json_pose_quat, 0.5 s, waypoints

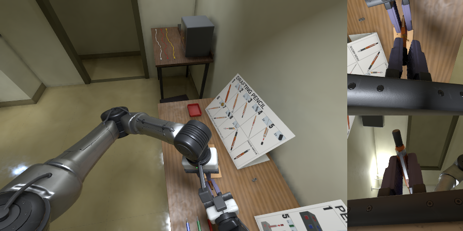R 408 42 176, 55 80 -25, -83 49 -26, 12. L 393 78 273, 8 -35 -93, -54 77 -34, 11. Base. Camera 216 51 750, 46 43 -78, 68 -74 0
{"right": {"position": [0.408, 0.042, 0.176], "rotation": [0.574, -0.459, 0.645, 0.210], "gripper": 0.012}, "left": {"position": [0.393, 0.078, 0.273], "rotation": [0.015, 0.287, -0.940, 0.183], "gripper": 0.011}, "base": [0.000, 0.000, 0.000]}

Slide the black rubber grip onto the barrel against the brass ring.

{"right": {"gripper": 0.000}, "left": {"position": [0.395, 0.075, 0.264], "gripper": 0.000}}
